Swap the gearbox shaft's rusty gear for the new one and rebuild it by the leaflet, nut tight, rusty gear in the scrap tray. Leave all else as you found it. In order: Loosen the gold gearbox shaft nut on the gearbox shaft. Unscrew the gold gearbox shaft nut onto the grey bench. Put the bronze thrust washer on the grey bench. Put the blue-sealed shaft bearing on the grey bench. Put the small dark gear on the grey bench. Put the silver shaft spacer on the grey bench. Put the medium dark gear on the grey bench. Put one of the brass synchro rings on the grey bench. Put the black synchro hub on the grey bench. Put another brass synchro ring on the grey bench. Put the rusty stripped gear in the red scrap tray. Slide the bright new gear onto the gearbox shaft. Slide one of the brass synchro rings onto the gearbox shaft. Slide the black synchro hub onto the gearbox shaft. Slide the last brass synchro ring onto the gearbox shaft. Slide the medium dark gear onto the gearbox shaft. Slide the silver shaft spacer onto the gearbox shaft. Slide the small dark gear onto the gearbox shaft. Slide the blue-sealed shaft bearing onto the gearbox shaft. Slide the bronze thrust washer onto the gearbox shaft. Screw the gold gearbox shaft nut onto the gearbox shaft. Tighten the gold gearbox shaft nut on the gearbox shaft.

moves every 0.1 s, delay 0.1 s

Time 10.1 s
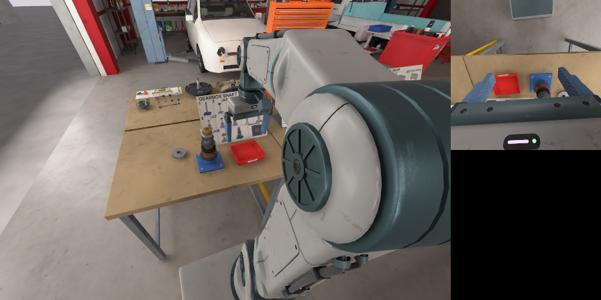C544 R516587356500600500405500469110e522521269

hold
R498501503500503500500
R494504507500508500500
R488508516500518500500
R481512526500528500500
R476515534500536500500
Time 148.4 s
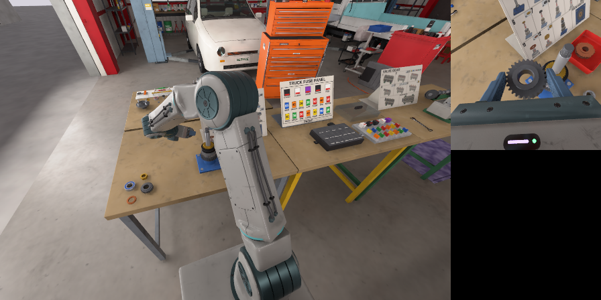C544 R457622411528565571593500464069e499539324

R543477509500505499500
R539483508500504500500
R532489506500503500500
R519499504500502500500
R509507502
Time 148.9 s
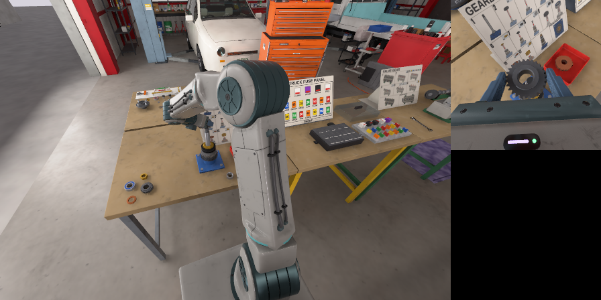C544 R477613415533565569590500457069e509533318

R502506500501501500500
hold
R500499499
hold
R500500500
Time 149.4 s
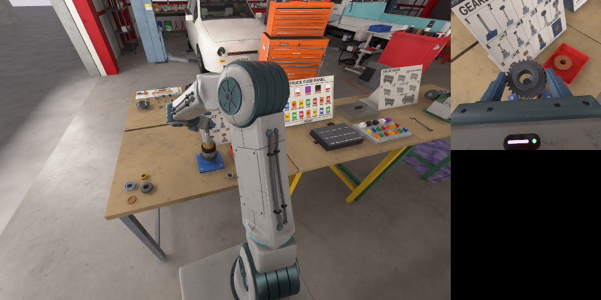C544 R478616415533564569590500456069e509533318

R500504500
R500509500
R500515500
R500519500
R500522500
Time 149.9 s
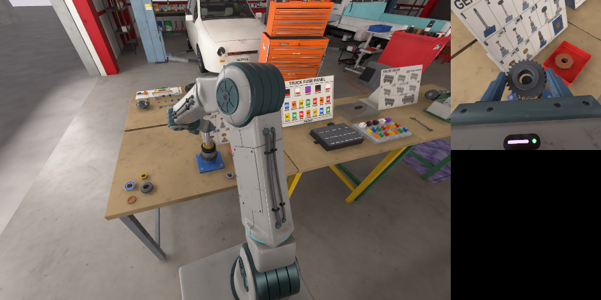C544 R478621415533564569590500456069e508534320

R500525499
R500532499
R500538500
R500535500
R500526500
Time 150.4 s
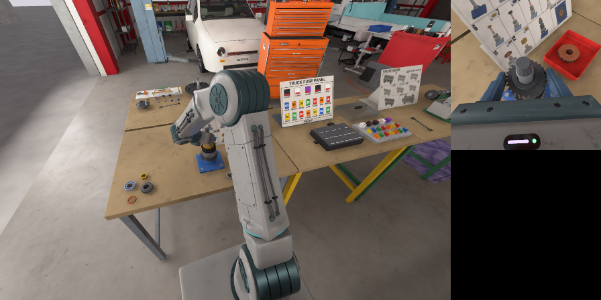C544 R478637415534564569590500456069e505540328

R500517500
R500510500
R500504500
hold
R500501500499500500500
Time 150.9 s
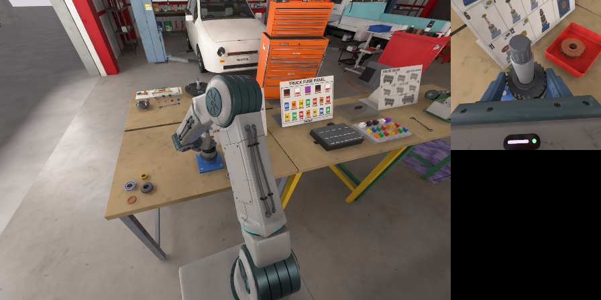C544 R478644415534563569590500456069e502543332

hold
hold
R501502500499500500516
hold
hold
hold
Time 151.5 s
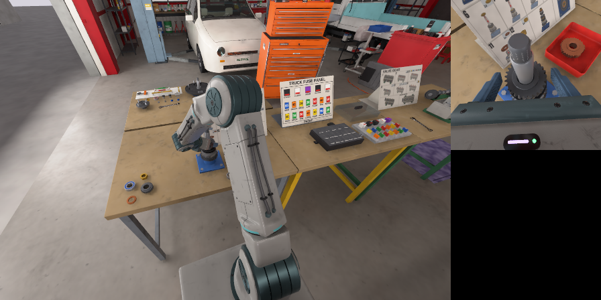C544 R478644415534564569590500456085e502544332

R499499499
R497496495
R495492488
R496485478498500501500e507487485
R501481472495501503500
R515484474490502505500
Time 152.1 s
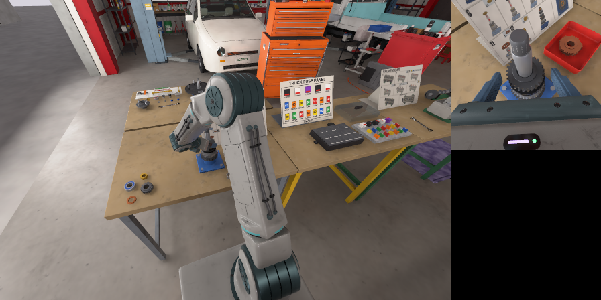C544 R477641410533565568590500456085e503541329

R526491478485502507500
R531499482483502508500
R531507483483502509500
R527517485483502509500
R523525486483503509467
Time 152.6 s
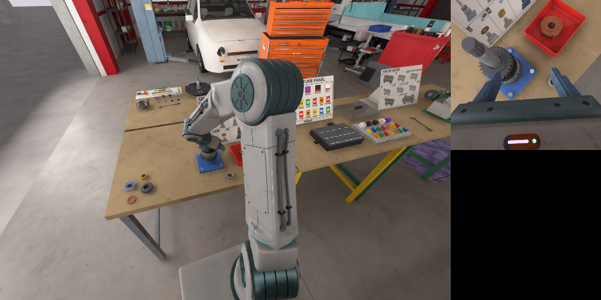C544 R489638398526584548588500453085e516532318

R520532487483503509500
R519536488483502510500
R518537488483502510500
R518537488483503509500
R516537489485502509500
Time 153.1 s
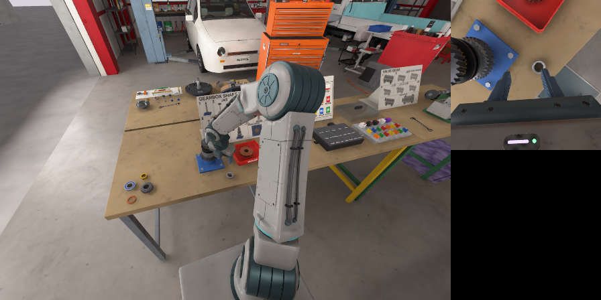C544 R500655391511598519586500449052e529537327

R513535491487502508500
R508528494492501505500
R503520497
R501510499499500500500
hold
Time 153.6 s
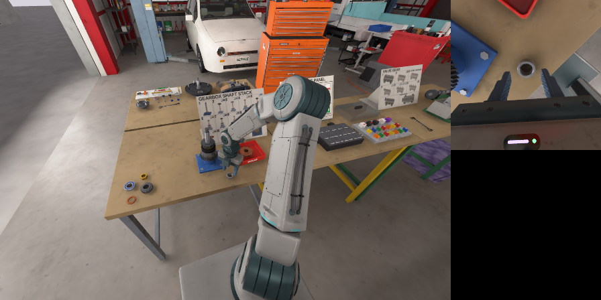C544 R505671387500600500585500447052e540548338

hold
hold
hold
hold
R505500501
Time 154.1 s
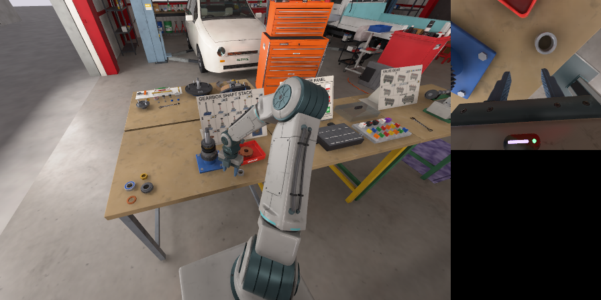C544 R505672387500600500585500447052e540549339

R510500503
R519501507
R526502509
R528503509
R523504508
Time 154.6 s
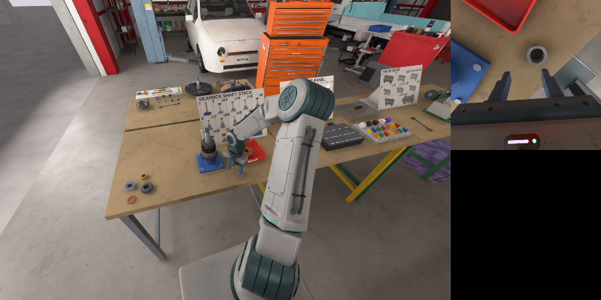C544 R513673389500600500585500447052e544550339

R514509506
R506515502
R501516500
R500511500
R500505500
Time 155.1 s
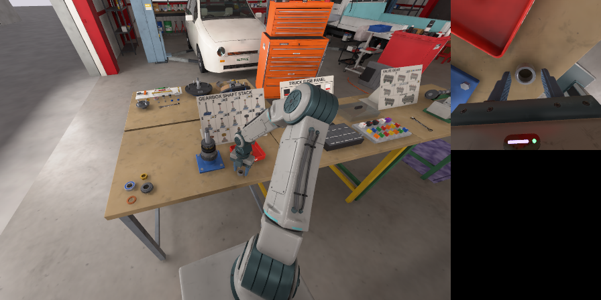C544 R520678392500600500585500447052e548554341

hold
hold
R499500500500500500473
hold
hold
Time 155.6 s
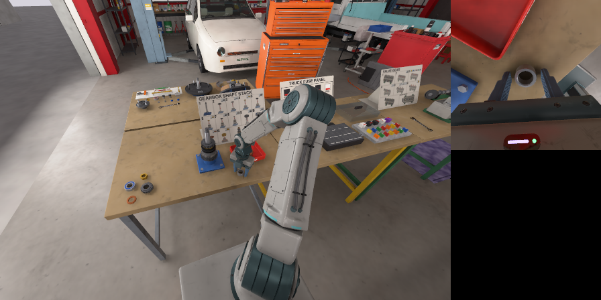C544 R520679392500600500585500447037e548554342

hold
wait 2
R500494500
R500486500
R500473500
R498462501
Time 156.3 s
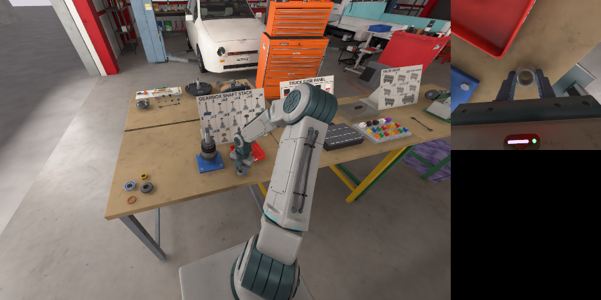C544 R519677392500600500585500447034e548553340

R493455504
R486454507500499500500
R479456510500498500500
R475459512500498500500
R472460514500498500500e491496498
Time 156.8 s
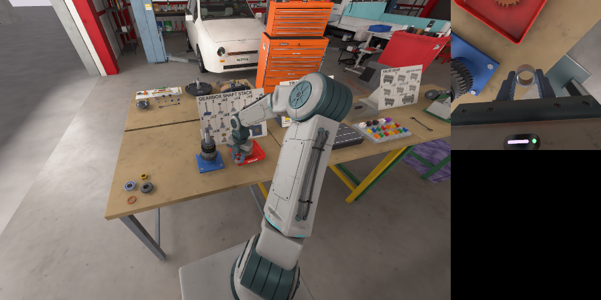C544 R514654395500600500585500448034e545544331

R472460515500498500500e491498500
R472461515500498501500
R471461514500498501500
R470462514500497500500
R469463516
